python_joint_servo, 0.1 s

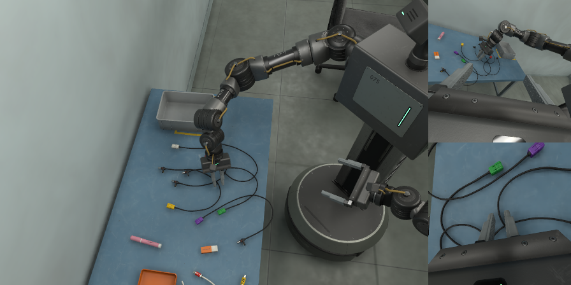R joints 65 35 -69 68 -67 -4 -131, 636 -252 35, 18 39 -90, 91 -42 0, 21. L joints 54 51 -45 142 -43 -10 -76, 421 75 320, 29 -91 -30, -91 -36 22, 110. Torso joints 752. Camera 1011 307 1342, -30 -46 -83, -80 59 -4
right.servo_j([1.142, 0.617, -1.210, 1.179, -1.176, -0.073, -2.293])
right.gripper.move(0.021)
left.servo_j([0.940, 0.888, -0.793, 2.471, -0.756, -0.183, -1.327])
left.gripper.move(0.110)
torso.move(0.752)

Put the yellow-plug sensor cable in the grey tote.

right.servo_j([1.134, 0.608, -1.214, 1.166, -1.164, -0.075, -2.301])
